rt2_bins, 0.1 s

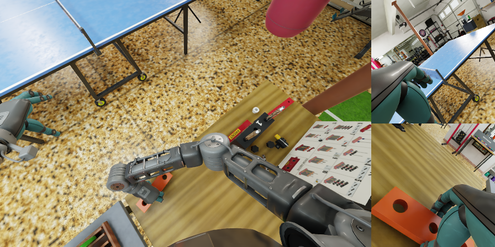R 206 137 30, 0 0 -100, -80 -60 0, 50, tips 15 15 124, 23 80 125, 6 80 125, -10 42 57. L 498 341 366, 39 -1 -92, -92 0 -39, 96, tips 15 12 123, 21 -106 124, 4 -106 125, -13 -107 122. Base. Head -15 68. Camera 214 -15 751, 36 -10 -93, -26 -97 0

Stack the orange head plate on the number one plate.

0 130 119 145 128 128 128 164 128 128 128 128 128 128 128 128 128 128 129 128 128 128 128 128 128 128 0 128 128 128 128 128 128 128 128 128 128 128 128 128 128 128 128 128
